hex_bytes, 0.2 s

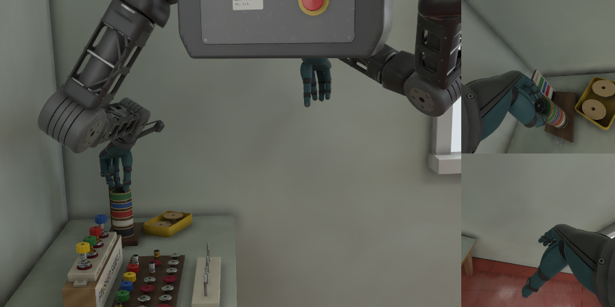R 201 224 1631, 0 100 0, 33 0 94, 96, tips 15 -12 123, 21 106 124, 4 106 125, -13 107 122. L -303 439 1644, 1 100 -1, 64 -1 -77, 39, tips 15 -20 124, 24 -74 126, 7 -74 125, -10 -40 66. Base. Camera 591, -1 21 98, 100 3 0

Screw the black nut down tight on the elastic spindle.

800800800800800800000800800800800800800800800800800800800800801780800800800978800800800800800800800800800800800800800800800
